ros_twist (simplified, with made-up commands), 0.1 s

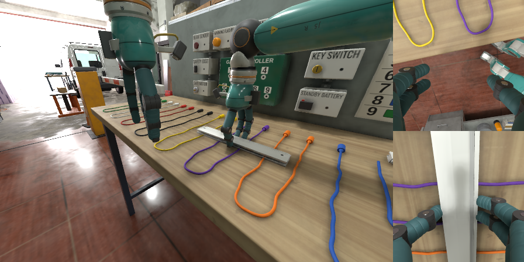R 552 -110 877, -1 0 -100, 73 -68 0, 42, tips 0 -28 145, 12 31 146, -12 31 146. L 438 89 967, 0 0 -100, -87 -50 0, 78, tips 0 48 145, 12 -47 147, -12 -47 147. Base. Head 0 24. Camera 200 0 1055, 91 0 -41, 0 -100 0

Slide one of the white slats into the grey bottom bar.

right_twist: {linear: {x: 0.000, y: 0.000, z: 0.110}, angular: {x: 0.00, y: 0.00, z: 0.00}}
right_gripper: {position: 0.028}
right_thumb: {thumb_x: 0.000, thumb_y: 0.000, thumb_z: 0.000}
right_index: {index_x: 0.000, index_y: 0.000, index_z: 0.000}
right_middle: {middle_x: 0.000, middle_y: 0.000, middle_z: 0.000}
left_twist: {linear: {x: 0.000, y: 0.000, z: 0.000}, angular: {x: 0.00, y: 0.00, z: 0.00}}
left_gripper: {position: 0.078}
left_thumb: {thumb_x: 0.000, thumb_y: 0.000, thumb_z: 0.000}
left_index: {index_x: 0.000, index_y: 0.000, index_z: 0.000}
left_middle: {middle_x: 0.000, middle_y: 0.000, middle_z: 0.000}
cmd_vel: {linear: {x: 0.000, y: 0.000}, angular: {z: 0.00}}
head: {pan: 0.00, tilt: 0.00}
